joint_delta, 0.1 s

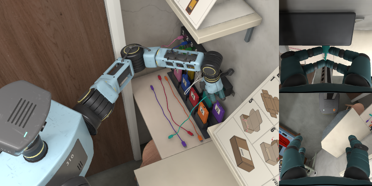R joints 150 29 -103 96 144 -103 -23, 330 -81 565, 0 0 -100, 0 100 0, 112, tips 19 -66 131, 19 66 131, -19 66 131, -19 -66 131. L joints -43 79 55 95 75 -95 133, 380 595 287, 10 15 -98, 75 -66 -2, 10, tips 19 13 107, 19 -12 107, -19 -6 108, -19 6 108. Torso joints 850. Base. Camera 502 -125 1240, -34 50 -80, 87 49 -6

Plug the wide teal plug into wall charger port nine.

R500499500499500500500500 L500504498495506497499510t500506502i500494502m500488500r500513500 B500500500
